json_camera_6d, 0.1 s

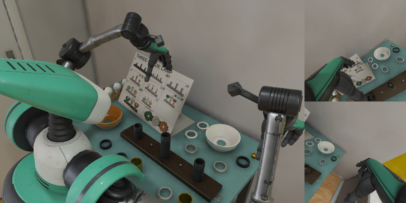R 307 110 651, 1 82 57, 71 -41 57, 79, tips 15 -12 123, 17 105 124, 5 59 108, -12 62 113, -25 75 109. L 23 -105 915, 1 82 57, -71 41 -57, 96, tips 15 12 123, 21 -106 124, 4 -106 125, -13 -107 122, -28 -104 102. Base. Camera 823, -1 -82 -57
{"right": {"position": [0.307, 0.110, 0.651], "rotation": [-0.705, -0.396, 0.588, 0.709, -0.410, 0.574], "gripper": 0.079, "thumb": [0.015, -0.012, 0.123], "index": [0.017, 0.105, 0.124], "middle": [0.005, 0.059, 0.108], "ring": [-0.012, 0.062, 0.113], "little": [-0.025, 0.075, 0.109]}, "left": {"position": [0.023, -0.105, 0.915], "rotation": [0.706, 0.397, -0.587, -0.708, 0.411, -0.574], "gripper": 0.096, "thumb": [0.015, 0.012, 0.123], "index": [0.021, -0.106, 0.124], "middle": [0.004, -0.106, 0.125], "ring": [-0.013, -0.107, 0.122], "little": [-0.028, -0.104, 0.102]}, "base": [0.000, 0.000, 0.000]}

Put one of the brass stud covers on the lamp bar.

{"right": {"position": [0.307, 0.110, 0.652], "rotation": [-0.705, -0.396, 0.588, 0.709, -0.410, 0.574], "gripper": 0.072, "thumb": [0.015, -0.012, 0.123], "index": [0.015, 0.106, 0.124], "middle": [0.006, 0.043, 0.079], "ring": [-0.011, 0.039, 0.071], "little": [-0.021, 0.038, 0.064]}, "left": {"position": [0.024, -0.104, 0.916], "rotation": [0.706, 0.397, -0.587, -0.708, 0.410, -0.574], "gripper": 0.096, "thumb": [0.015, 0.012, 0.123], "index": [0.021, -0.106, 0.124], "middle": [0.004, -0.106, 0.125], "ring": [-0.013, -0.107, 0.122], "little": [-0.028, -0.104, 0.102]}, "base": [0.000, 0.000, 0.000]}
